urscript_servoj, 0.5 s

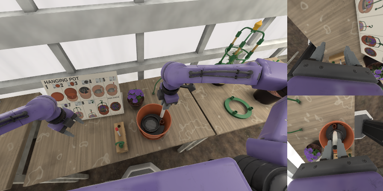R joints 114 54 67 126 -52 -95 4, 396 -167 253, 0 0 -100, -100 -5 0, 17. L joints 126 75 37 125 -64 -79 -56, 391 288 167, -3 -12 -99, 84 -54 4, 62. Torso joints 756. Base. Head -10 54. Camera 121 -13 742, 58 -10 -81, -17 -99 0
servoj([1.9859, 0.9422, 1.1716, 2.2059, -0.9076, -1.6537, 0.0737]) # right
rq_move(208) # right
servoj([2.2068, 1.3026, 0.6418, 2.1815, -1.1183, -1.3750, -0.9812]) # left
rq_move(88) # left
set_torso([0.756])
set_base([0.000, 0.000, 0.0000])
set_head([-0.1726, 0.9419])

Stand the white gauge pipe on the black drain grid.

servoj([1.8292, 0.9606, 1.1093, 2.1951, -1.1456, -1.5310, -0.0017]) # right
rq_move(213) # right
servoj([2.2063, 1.3020, 0.6413, 2.1821, -1.1203, -1.3743, -0.9800]) # left
